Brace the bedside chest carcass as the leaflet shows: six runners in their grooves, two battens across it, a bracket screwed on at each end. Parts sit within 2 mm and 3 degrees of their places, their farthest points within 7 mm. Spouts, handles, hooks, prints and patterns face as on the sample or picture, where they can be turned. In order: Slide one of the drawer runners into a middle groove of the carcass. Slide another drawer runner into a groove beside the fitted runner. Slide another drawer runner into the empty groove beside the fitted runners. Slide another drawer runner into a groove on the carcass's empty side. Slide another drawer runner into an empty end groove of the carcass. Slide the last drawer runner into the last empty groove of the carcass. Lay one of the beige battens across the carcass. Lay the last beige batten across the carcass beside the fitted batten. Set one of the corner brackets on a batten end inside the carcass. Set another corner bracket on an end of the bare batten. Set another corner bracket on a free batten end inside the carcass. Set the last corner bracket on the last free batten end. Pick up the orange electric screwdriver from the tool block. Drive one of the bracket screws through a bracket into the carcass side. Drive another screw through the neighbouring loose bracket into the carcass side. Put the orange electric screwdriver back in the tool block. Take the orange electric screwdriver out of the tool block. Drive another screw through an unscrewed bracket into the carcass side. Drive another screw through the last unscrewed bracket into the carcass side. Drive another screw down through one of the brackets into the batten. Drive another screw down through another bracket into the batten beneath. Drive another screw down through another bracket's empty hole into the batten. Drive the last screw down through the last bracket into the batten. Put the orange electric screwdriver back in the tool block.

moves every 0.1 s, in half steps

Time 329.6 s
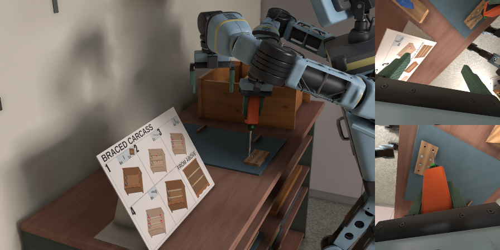C521 R554640639488599511401490489042e587569703 L517607596501600500600499499110e552567529

R500478500
hold
hold
hold
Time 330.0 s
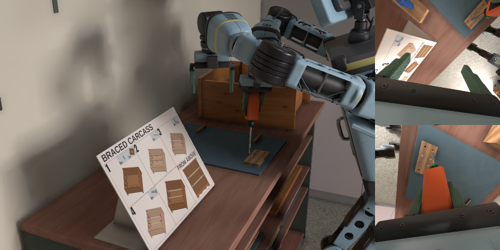C521 R554638639488599511401490489042e587568703 L517607596501600500600499499110e552567529

R492496499490502503500e509496511
R482492498479506508500e517506529
R468486499461514512500e527528556
R455484496445518513500e539544577
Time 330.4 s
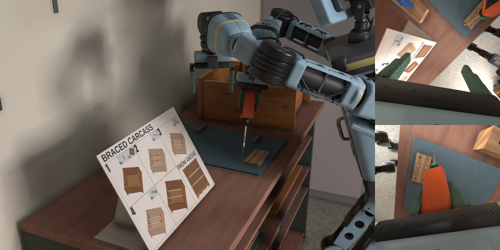C521 R549636638482598491402482499042e591570710 L517608595501600500600499499110e552568529

R443476497429522515500
R435468496417524514500
R434466498412524508500
R434464500414520506500
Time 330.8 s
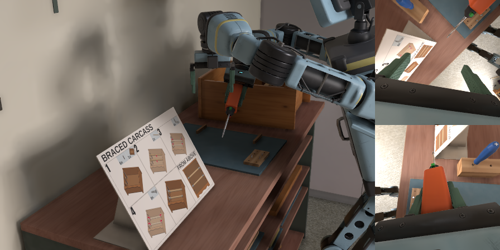C521 R536630637470574440405483527042e602587727 L517607596501600500600499499110e552568529

R440466502422516503500
R450472505434514500500
R464480505454510500500
R478486504472506501500e506532501
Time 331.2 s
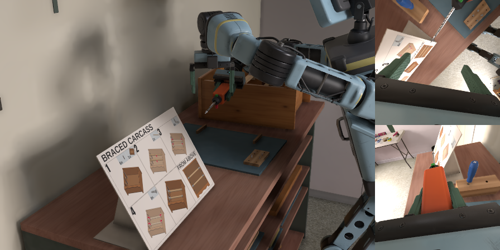C521 R526625637464543417408497539042e606604731 L517607596501600500600499499110e552568529

hold
R498498500496500500500
hold
hold
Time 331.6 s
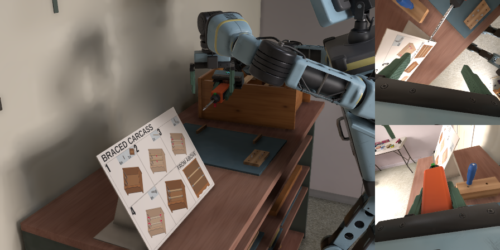C521 R526625638463540416408499539042e607606731 L517608596501600500600499499110e552567529

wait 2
R502498498
R502498498
R502498498
hold
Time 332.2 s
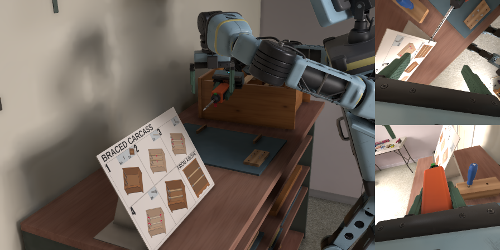C521 R526624637463540416408499539042e606606731 L517607596501600500600499499110e552567529

hold
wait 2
B499498500
B499495500
B498493500
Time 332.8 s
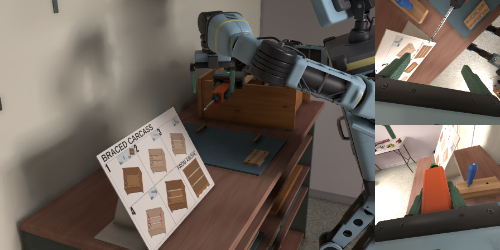C521 R526624638463540416408499539042e607606732 L518607597501600500600499499110e552567530

B498491500
B497488500
B496486500
B495484500
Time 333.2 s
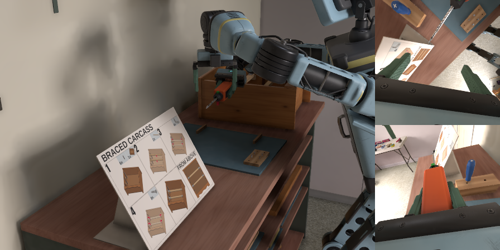C521 R529624643463540416408499539042e609606737 L520608602501600500600499499110e555567534

B495482499
B495480499
B494478500
B494476500
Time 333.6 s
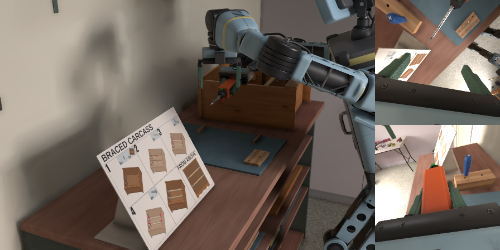C521 R533625652463540416408499539042e613606745 L524608610501600500600499499110e559567543

B493474500
B492472499
B492470499
B492469500
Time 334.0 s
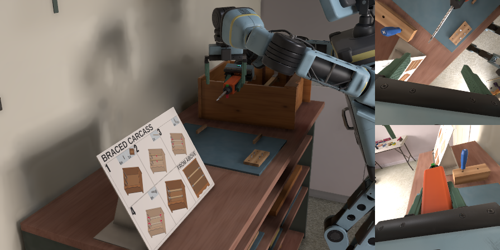C521 R539624664463540416408499540042e619606756 L531607623501600500600499499110e564567554

B492468500
B491466500
B490465499
B490464499
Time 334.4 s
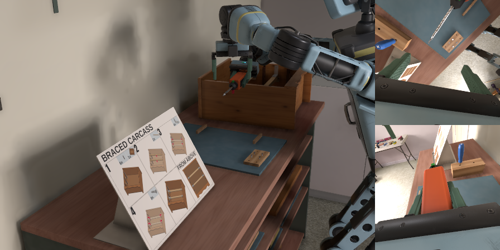C521 R546624678463540416408499540042e626606770 L538607637501600500600499499110e571567568

B490464499
B490463500
B490462500
B490461500
